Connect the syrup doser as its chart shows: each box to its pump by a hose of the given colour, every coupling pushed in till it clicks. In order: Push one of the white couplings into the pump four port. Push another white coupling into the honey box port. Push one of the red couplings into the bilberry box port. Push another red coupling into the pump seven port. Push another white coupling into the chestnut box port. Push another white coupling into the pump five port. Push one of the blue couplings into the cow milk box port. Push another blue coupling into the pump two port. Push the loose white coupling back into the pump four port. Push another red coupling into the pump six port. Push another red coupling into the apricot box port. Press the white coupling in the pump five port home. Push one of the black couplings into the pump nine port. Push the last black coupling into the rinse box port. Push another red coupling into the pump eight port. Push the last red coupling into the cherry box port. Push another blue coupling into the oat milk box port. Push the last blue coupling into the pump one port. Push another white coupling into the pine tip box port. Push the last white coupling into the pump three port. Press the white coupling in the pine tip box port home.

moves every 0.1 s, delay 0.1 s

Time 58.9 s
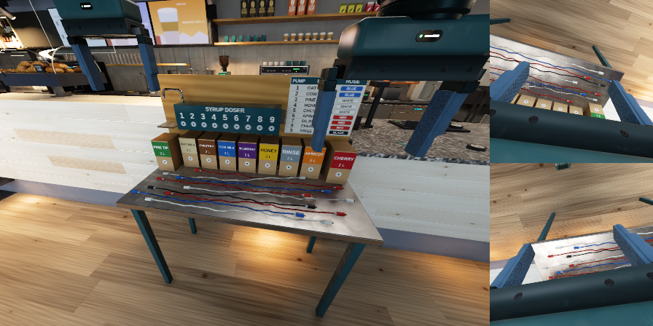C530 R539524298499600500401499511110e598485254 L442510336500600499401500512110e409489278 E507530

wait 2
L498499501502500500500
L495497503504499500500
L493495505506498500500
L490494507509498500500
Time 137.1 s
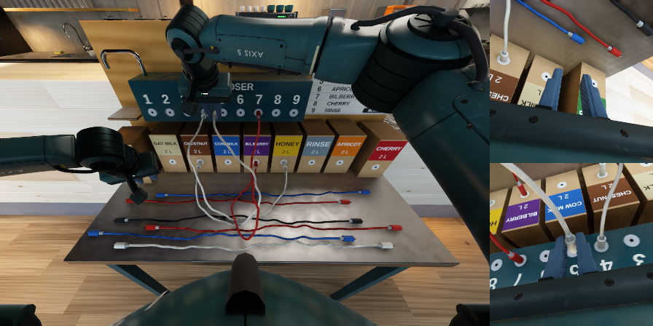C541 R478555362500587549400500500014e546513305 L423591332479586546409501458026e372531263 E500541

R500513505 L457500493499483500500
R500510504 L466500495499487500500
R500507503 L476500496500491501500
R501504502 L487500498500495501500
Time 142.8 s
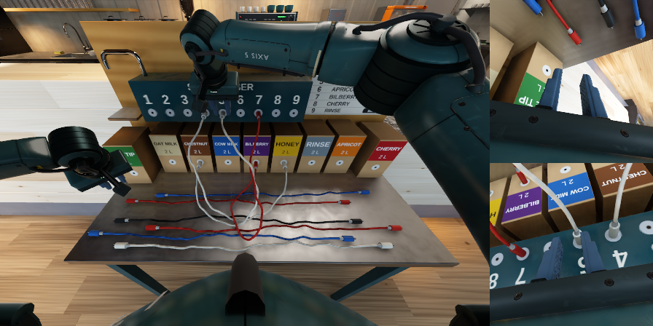C541 R484552363503585552400500507026e553510305 L406593330466587536428500431026e371532261 E500541

R522502449500514500500 L506508505500493500500
R527505452499515501500 L506509505500492500500
R536510462499516501500 L506509505500492500500
R545516473499517500500 L506508506500492500500
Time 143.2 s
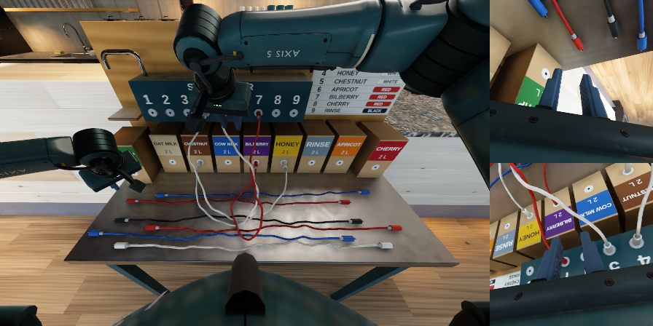C541 R495553342513585551404499528026e564505302 L408597332462587531437500423026e374532268 E500541

R550520485499516500500 L507508506500492500500
R552522494499516500500 L507509505500492500500
R553523499499515500500e535508494 L506508505500492500500
R553523500499515500500e535509492 L506509506500492500500
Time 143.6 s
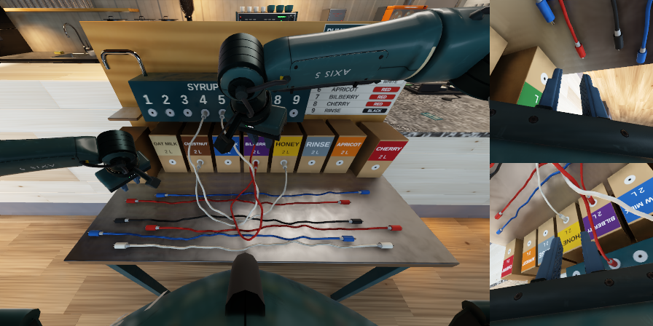C541 R517562336525586545413498550026e579508301 L411601334458587526447500415026e379532276 E500541

R552522500499515500500e534510491 L507508506500492500500
R552523500499515500500 L507508505500492500500
R552523500499515500500 L506508505501492500500
R551522500499514499500 L506509505500492499500
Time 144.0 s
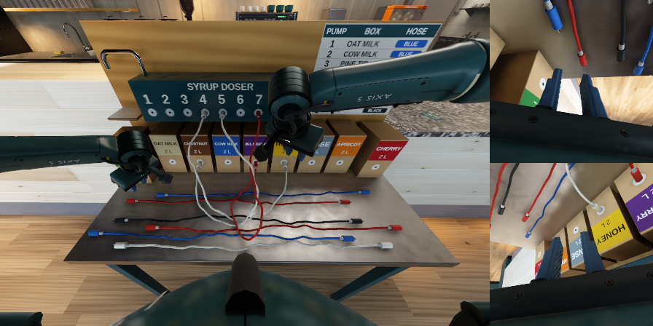C541 R540572336533586538427499568026e595513296 L414604337455587521458500409026e383533282 E500541

R551522500500514499500 L506509505500492499500
R551522500500515500500 L507509505500492500500
R552522499500515500500 L507509505500492500500
R551522499500514500500 L507508505500492500500
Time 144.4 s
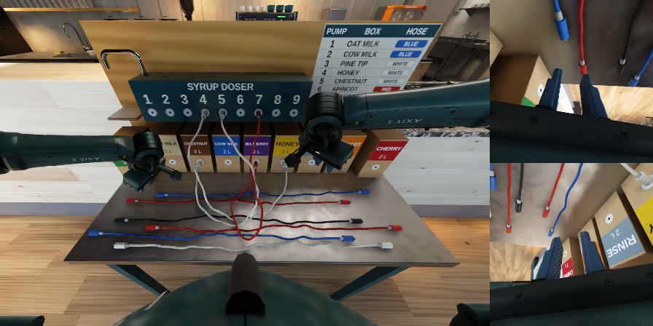C541 R563582337541587529444499583026e608520289 L416608339453587515470500405026e388535288 E500541

R550522499500514500500e523513481 L506508505500492500500
R550522500499515500500e518510483 L506508505500492500500
R550523501499515500500 L506509505500492500500
R549525503500514500500 L507509505501492500500
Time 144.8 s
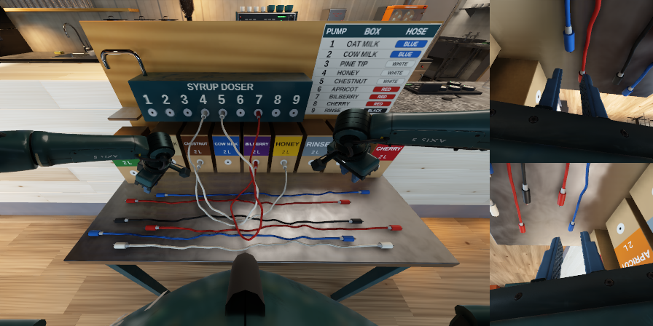C541 R585592337546587518464500593026e617526281 L419612341451587508482499402026e393537293 E500541

R546528507500513499500 L506508504500492500500e511503509
R541532512500512499500 L505507503500493500500e509501507
R534533517500511500500 L505505504500495500500
R529533520500509500500 L504505503500496500500
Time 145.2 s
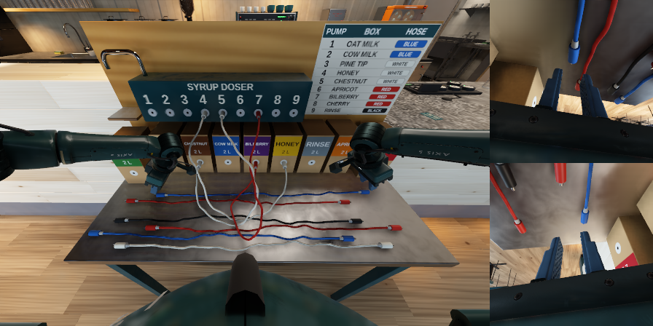C541 R605605341549587508483500599026e619533281 L422615343450587503493500400026e398539296 E500541

R520527518500506500500 L503504502500497500500
R512519514501504500500 L501503501500498500500
R504509508 L501501501
hold
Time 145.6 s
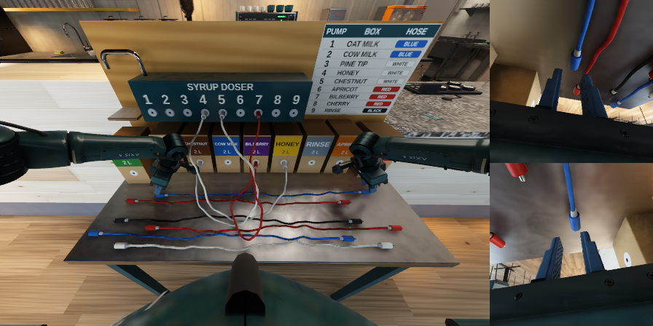C541 R613616348549587504493500600026e616537285 L423617344450587501498500400026e399540297 E500541

R499500501
hold
R500501501 L499501500
R499506501499502500500 L500506499500498500500
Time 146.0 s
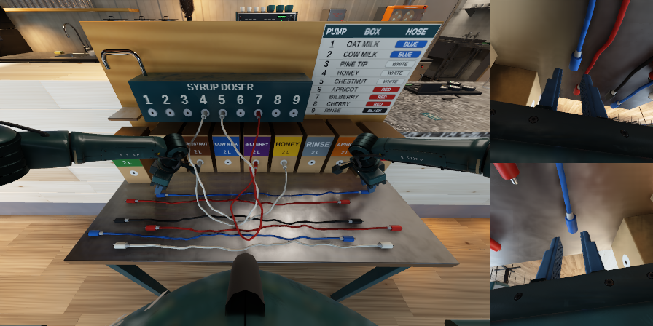C541 R613616348549587504492500600026e616537285 L423617344450587501497500400026e399540297 E500541

R499511502499505500500 L500512499500497500500
R499514503500504500500 L500515499500498499500
R499515502500502499500 L500515499
R500513501500501499500 L500512499501499500500
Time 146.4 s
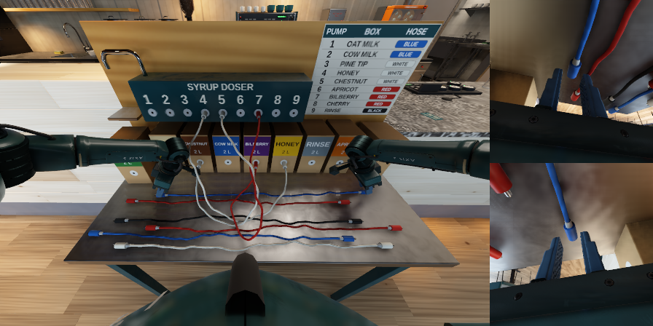C541 R612621349549587501497500600026e613540288 L423622344451587499501500400026e400543298 E500541

R500511500 L500511500
R500507500
L500502500
hold
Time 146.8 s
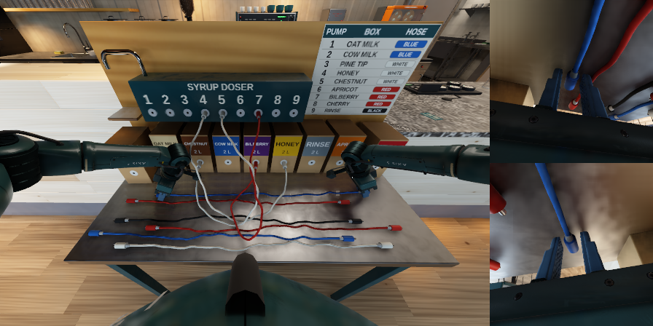C541 R613625349550586501498500600026e612542289 L423625344451587500501500400026e401544299 E500541

hold
R500502500500500501474 L500501500500500500474
hold
hold
L500501502500500500500
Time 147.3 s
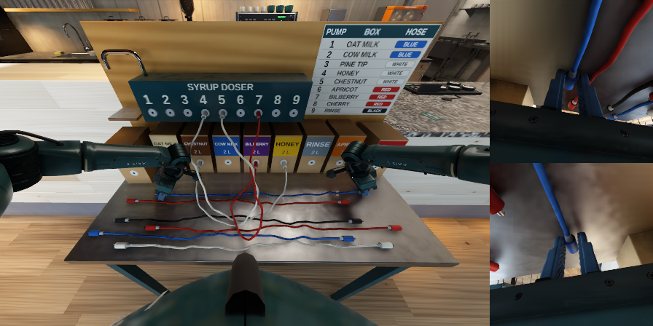C541 R612625350550587501498499600015e612542289 L423625344450587500501500400015e401544299 E500541

hold
hold
hold
hold
R497491498499499500500 L500492500500502500500
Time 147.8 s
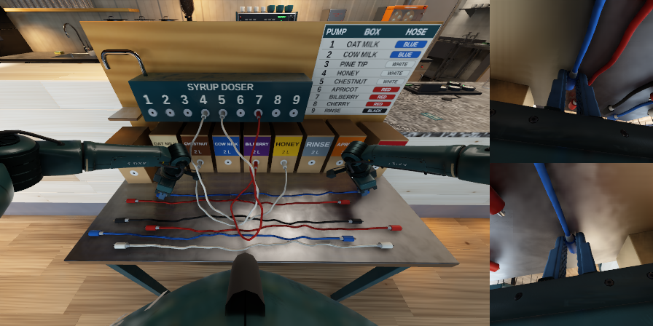C541 R612625350550587501498499600014e612541289 L423625344450587499501500400014e401544299 E500541

R492478498499497500500 L501481500500503500500
R487463500500494500500 L501469500500504500500
R483455499500493500500 L501462500500506500500
R482451499500493500500e503477494 L502458500500507500500
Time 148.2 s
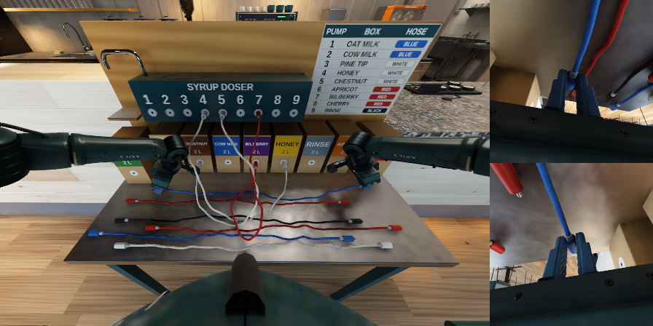C541 R607610349549587505490500599014e615535286 L423613344451587503494500400014e398538296 E500541

R482451499499493500500e501475494 L502456500500507500500
R482450499499492500500e501479494 L502456500499507500500
R482450500500492500500e500481495 L501456500499506500500
R482451500500493500500e498480496 L502455500500506500500
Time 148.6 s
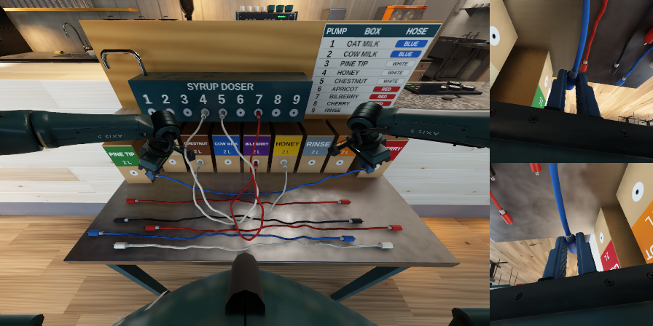C541 R599588348548587511478500598014e615525283 L424594344451587508483500401014e395529293 E500541

R480452499499492500500 L502456500500507500500
R476453499499491500500 L502456500500508500500
R471456499500489500500 L502455500500508500500
R464463499500487500500 L503456500500510500500
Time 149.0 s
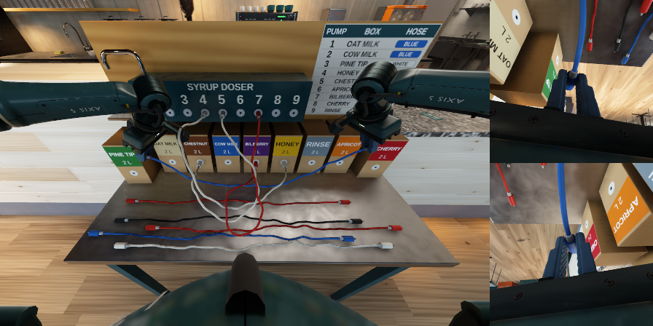C541 R588568348546587518464500593014e613517283 L425574344452587513473500404014e393521289 E500541

R457470499500486500500 L504457501500513499500e499475488
R451480500500484500500 L505462502500515499500e500473487
R448488499500483500500 L506467503501516499500e498481488
R446497499500483500500 L506475503501517499500
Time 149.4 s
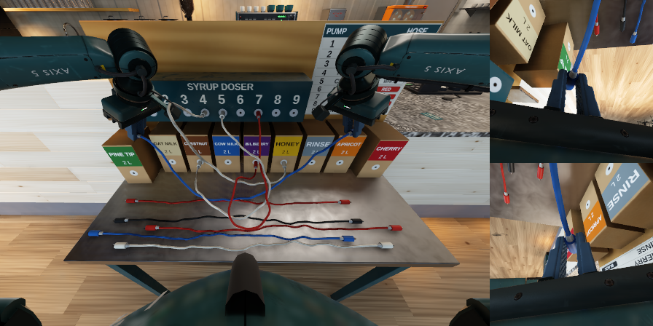C541 R568558347541587528443501582014e605511287 L427558345455586522454499411014e393511285 E500541

R445503500500483500500 L506481503500517498500
R446506499500482501500e473494516 L507487504500517498500
R446506498500483501500 L508491503501518497500
R446506498500483500500 L508492502501519496500
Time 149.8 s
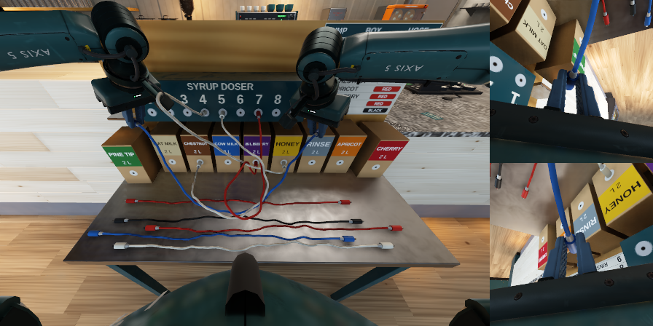C542 R543560347533587538423501564014e593508294 L429553347459586531437497423014e393509283 E500541

R445506498500483500500 L508492502501520496500
R446506497500483501500 L509491501501522495500
R446506496500483501500 L510490499501523494500
R445506496500483501500 L510490498500523493500
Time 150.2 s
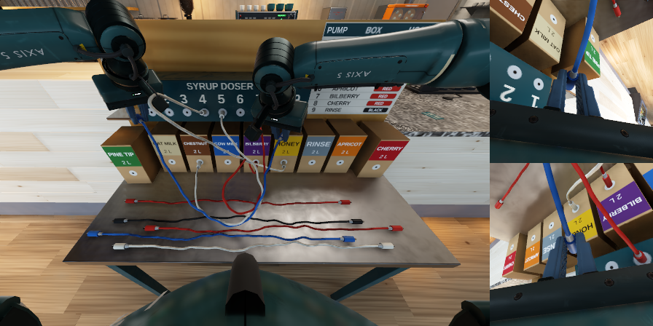C542 R519563346522587544409501542014e579509300 L431552349464585538423495437014e392510282 E500541

R445506496501483500500 L510489497500524493500
R445510499501483500500 L505495501500518497500
R448517503500483501500 L507499506500516500500
R454525505499485501500e468512507 L507498505500515500500
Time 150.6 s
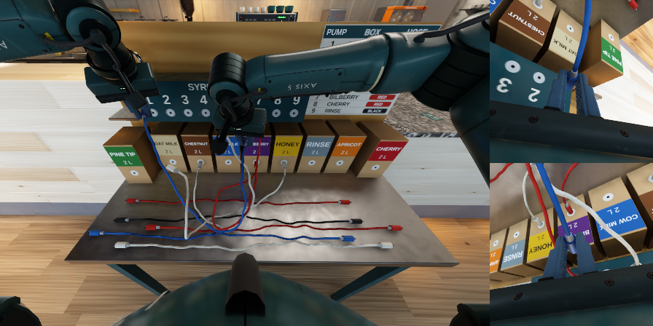C541 R496568346510587549402501518014e563512306 L435548350483587546407500464014e387512278 E500541

R458531506500487500500e470517507 L506497503500515500500
R467539509500490500500e474525508 L506498504500515500500
R478546512500493501500e482527507 L507502507500515500500
R488550514500495501500 L506511514500514500500
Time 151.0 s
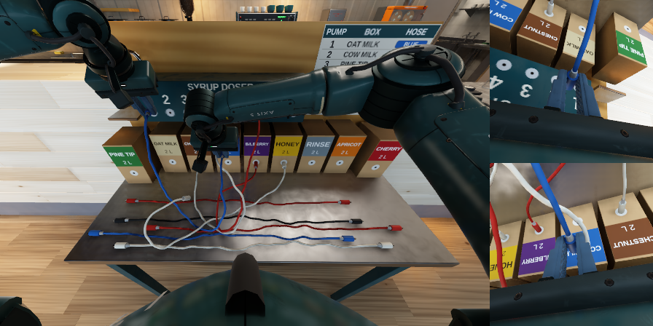C541 R481584350502587549400501502014e551522309 L438548352494587549401500487014e385514278 E500541

R495551514 L505521520500512500500
R499552513 L503528522500508501500
R500548513 L502529521500504501500
R501539509 L501523517
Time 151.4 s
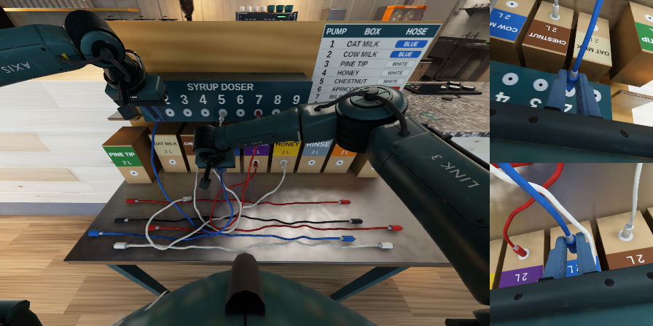C541 R479605357501587550400501501014e547534310 L440558361500587549400500500014e386519282 E500541

R501529506 L500515512
R502514504 L500507505
R501504501 L500502501
hold
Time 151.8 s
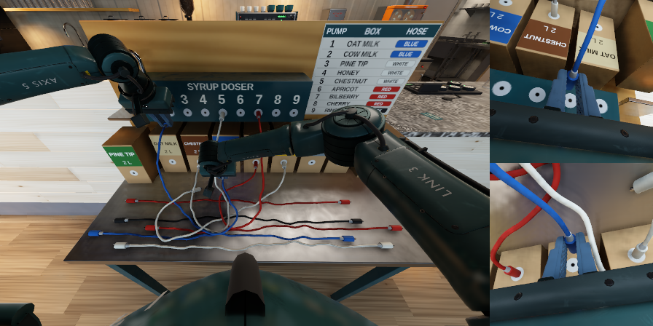C541 R479613359501587549400501500014e546539311 L440563364500587550400500500014e387521284 E500541

hold
hold
hold
hold
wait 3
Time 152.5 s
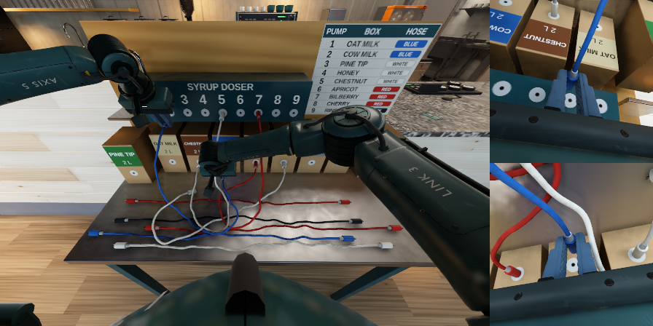C541 R479613359501587549400501500014e546539311 L440563364500587550400500500014e387521284 E500541

hold
hold
hold
hold
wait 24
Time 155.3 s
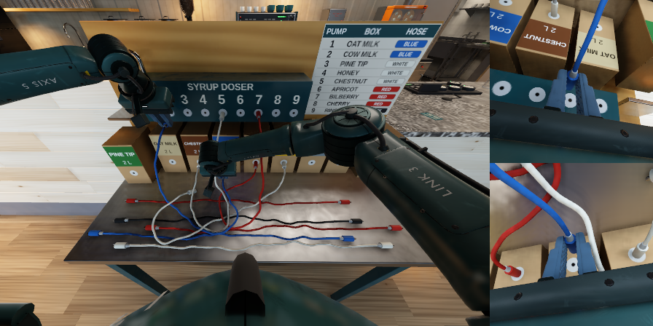C541 R479613359501587549400501500014e546539311 L440563364500587550400500500014e387521284 E500541

hold
hold
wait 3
R504498509501500500500 L496498508
R507497518502499500500 L493497516500499500500
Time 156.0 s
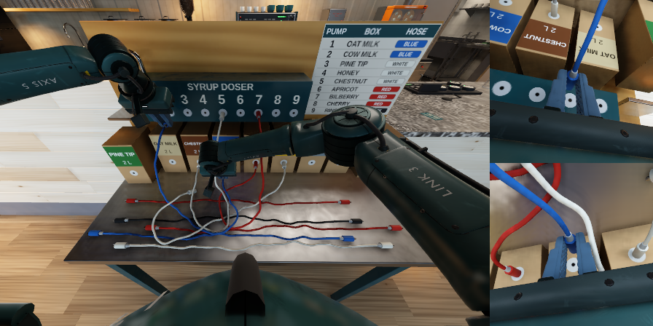C541 R479613359501587550400501500014e546539311 L440562365500587550400500500014e388521284 E500541

R508497521 L494497518
R506498519501500500500 L495498517
R503498516 L497499514
R501499512 L499500511
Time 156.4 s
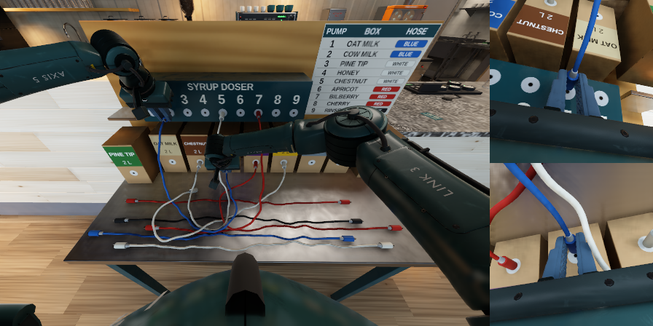C541 R482611368500586551400501500014e546540311 L437561372500587550400500499014e391521287 E500541

R500500510 L500500509
R500499509 L500500509
R500499511501500500500 L500500511
R500499514 L500500512
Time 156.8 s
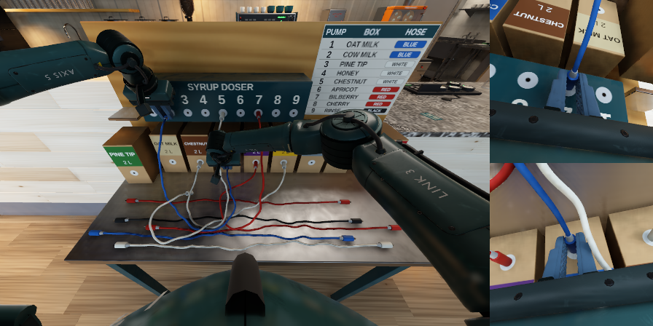C541 R482611371501586551400501500014e545541311 L437561376499587549400500499014e393521290 E500541

L500500511
hold
L500501507
R500499507502500500500
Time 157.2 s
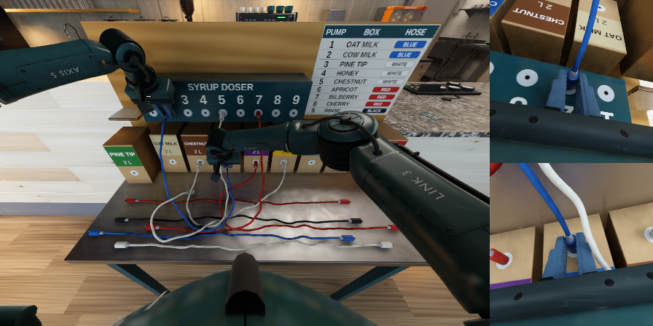C541 R482611373501586551400501500014e544542311 L437561377499588548400500499014e394521291 E500541

hold
L500501506
R500500502 L500500502
R501500498 L500500498
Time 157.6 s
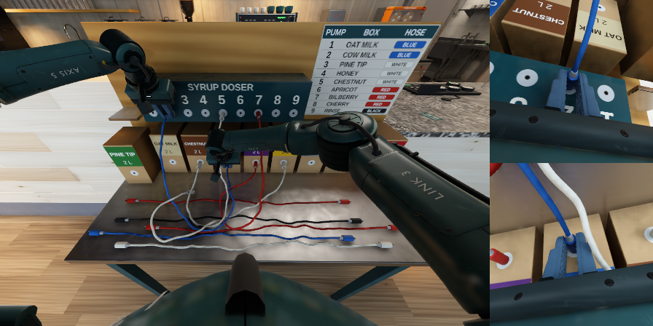C541 R482611373501586551400501500014e544541311 L437561377499587549400500499014e393521290 E500541

R501500497
L500500498500499500500
hold
hold
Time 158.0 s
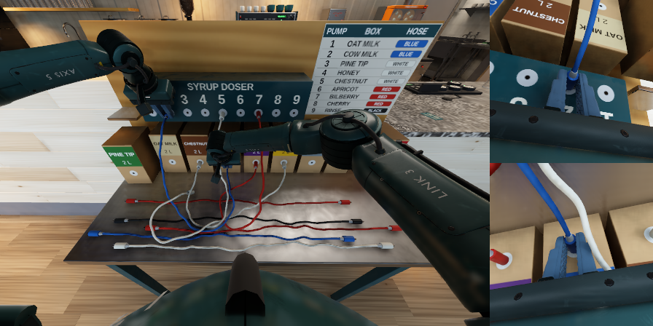C541 R482611372500585552400501499014e545541310 L437561376499587550400500499014e393521289 E500541

R500499499500500500500
hold
hold
hold
R500499499
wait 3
R500500499500500500512 L500500497499500500512
R500500498 L500500498
R500500498
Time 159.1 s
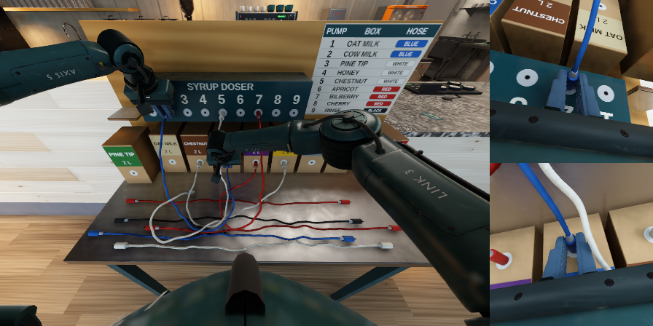C541 R482611372500585552400501499022e545541310 L437561376499587549400500499020e392521289 E500541

R500500500499501500500
hold
R500500500500500500500
R500500500 L500500501
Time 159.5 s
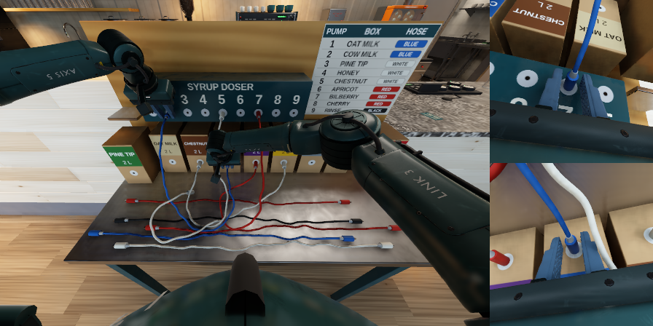C541 R482611371500586552400501500026e545541310 L437561376499587549400500499026e393521289 E500541

hold
L500500500
hold
hold
R500490495 L500492497
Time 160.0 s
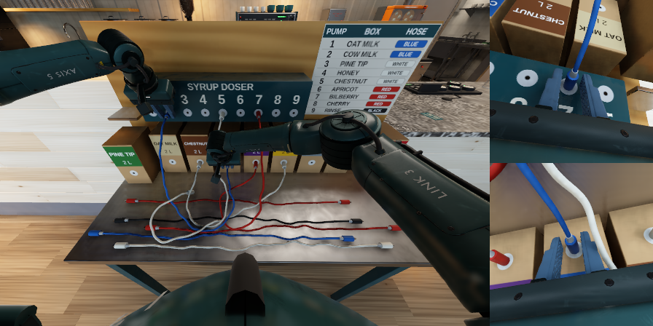C541 R482611372500586552400501499026e545541311 L437561376499587549400500499026e393521289 E500541

R500479488 L500483492
R500474478 L499479483
R500475469 L498481476500501500500
R500477461 L496486468500502500500
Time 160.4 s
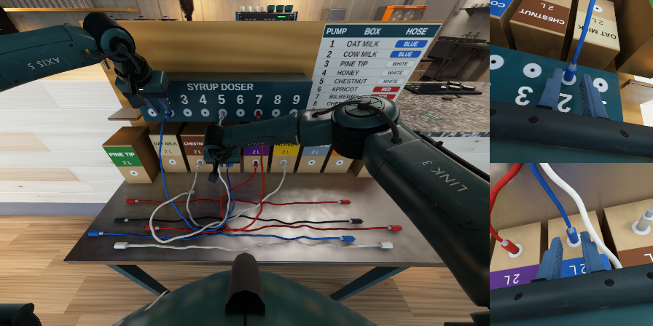C541 R482601362500585552400501499026e550532311 L437553369500587549400500499026e390518285 E500541

R500479455 L494490461500502500500
R500480452 L494492458500502500500
R502479452500499500500 L494494457500502500500
R509477455499495500500 L493497457500503500500
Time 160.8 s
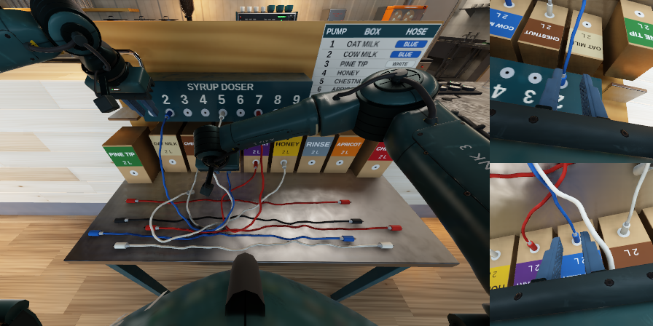C541 R483592342500585552400501498026e554523309 L434550351501587550400500503026e380520274 E500541

R517476460499492500500 L492499457500504500500e480508469
R525475468499488500500 L491503458499504500500e481510468
R531474476498484499500 L489507459499505500500e481516466
R533475481498482499500 L487511461500507500500e483519463
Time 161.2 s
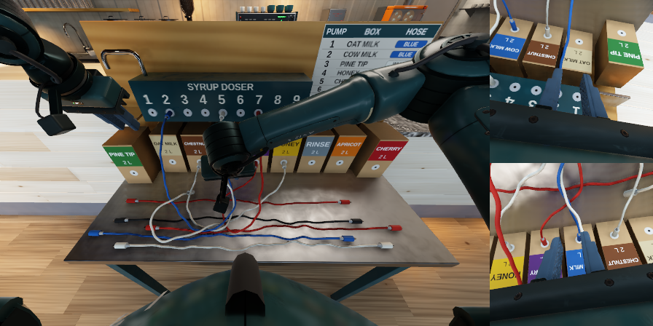C541 R493581327490586551402501480026e570514306 L430551333504586550400500509026e372525259 E500541

R533476483498482500500 L485515462499508500500
R533477484498482500500 L485517465499508500500
R531478485499484499500 L487516470499507500500
R525483488499488499500 L490513477499506500500
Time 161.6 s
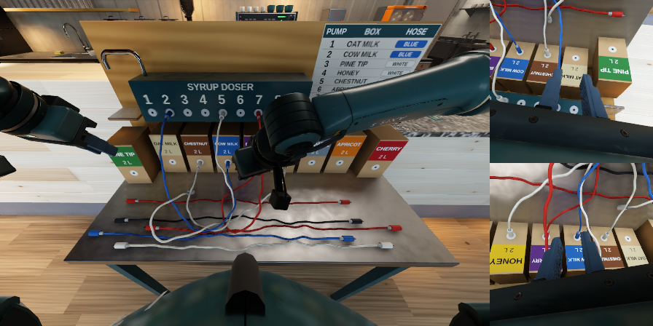C541 R507571320478586545410501455026e593512296 L424557317511586549402500521026e366536242 E500541

R517489492499491500500 L492509485499504500500
R508495496499495500500 L496504493
R502498499
hold
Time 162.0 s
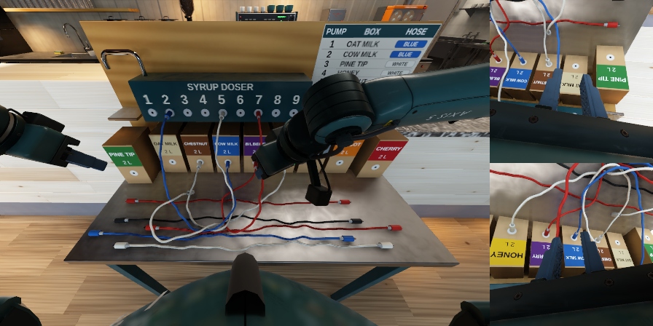C541 R512567317474587542415500448026e600513292 L422560313513587548403500525026e365539237 E500541

hold
L508506503497501502474
L518511507494502504500
L527517511490503507500
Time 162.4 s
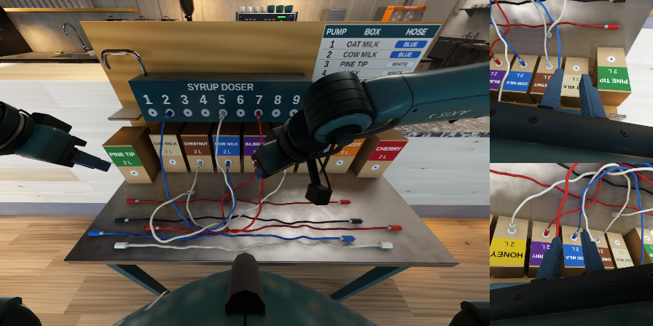C541 R512567318474587542415500448026e600512292 L426562315511589544403499526015e366536243 E500541

L533520513487504508500
L537522514486504508500e524472561
L537522514486504509500e531474560
L537523514486504509500
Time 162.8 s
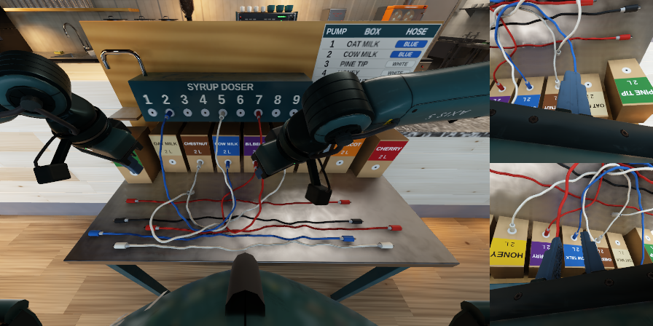C541 R512567318474587542415500448026e600512292 L441571320500597524406492533000e376524269 E500541

L536524515486504509500
L530527519487504508500
L523532523488504508500
L512536527490504506500
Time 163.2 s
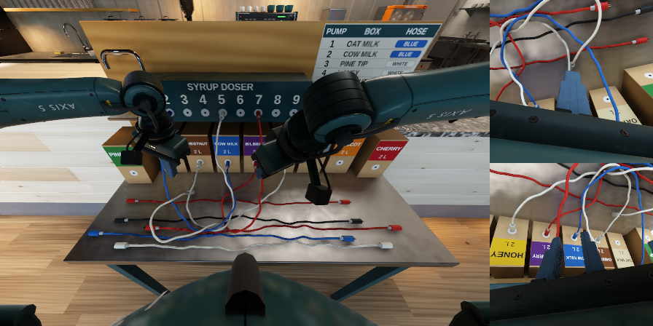C541 R512567318474587542415500448026e600512292 L454584329487599504409487540000e395522291 E500541

L502537529492503505500
R500500500 L496535528494502504500
L493532525496501503500e516512512
L491528521e509511507
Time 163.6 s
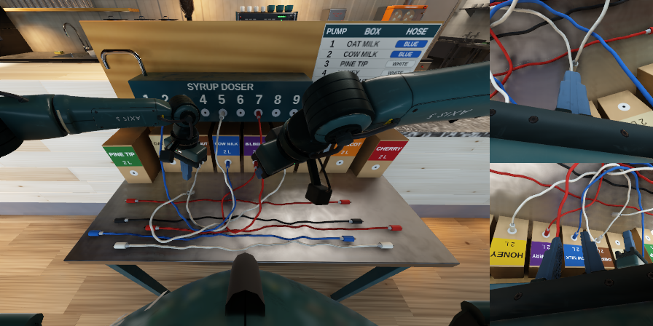C541 R512567318474587542415500448026e600512292 L454599341481598493412486544000e405529300 E500541

L490523517500501500500
L490520513500501500500
L492516510
L495509506
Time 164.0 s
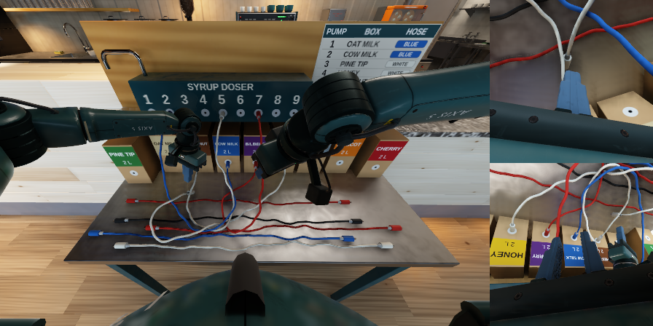C541 R512567318474587542415500448026e600512292 L450608347480598493412486545000e407534302 E500541

hold
hold
hold
hold
L499505507
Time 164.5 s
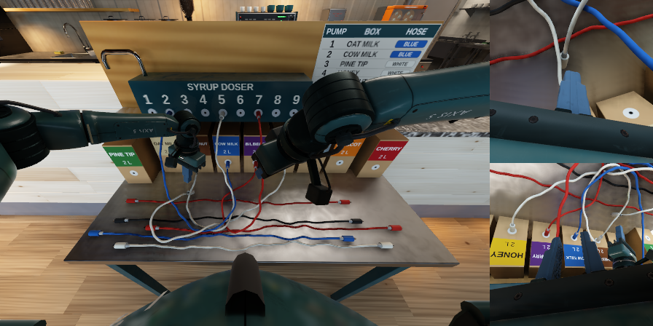C541 R512567318474587542415500448026e600512292 L449609347481598493412486545000e407535302 E500541

L497512512500499500500
L497516509
L496516504
L497515502
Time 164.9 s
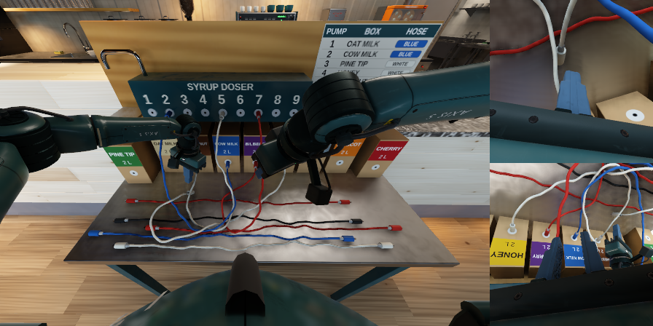C541 R512567318474587542415500448026e600512292 L448615351481598493412486544000e409538303 E500541

L498514500
L501509499
L503503498
L505501497
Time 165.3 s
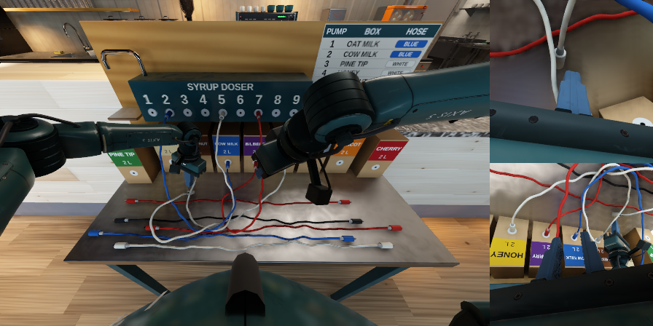C541 R512567318474587542415500448026e600512292 L448619351481598493412486544000e410540304 E500541

L506501496500500500526
L507501496
L507501497
L506501497
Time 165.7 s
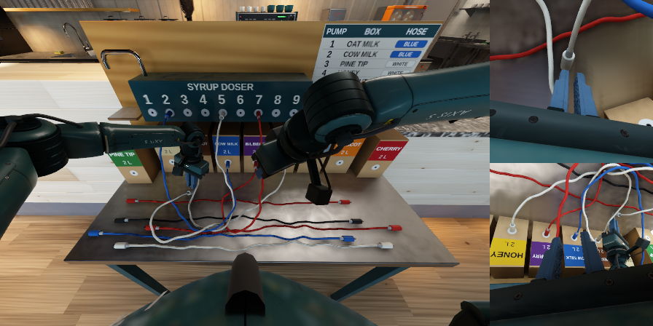C541 R512567318474587542415500448026e600512292 L451619349481598493412486544018e411540304 E500541

L505501497
hold
L502500499
hold
